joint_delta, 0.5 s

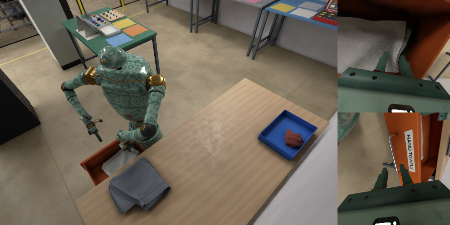R joints 5 67 -52 121 40 -21 -83, 321 -208 744, 40 58 -71, 41 58 70, 33. L joints 85 9 -128 100 93 -68 -9, 322 57 716, -11 8 -99, -80 58 14, 32. Torso joints 308. Base. Camera 948 606 1975, -62 -22 -75, -26 96 -6

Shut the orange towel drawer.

L567521517588515478549500 B500500500
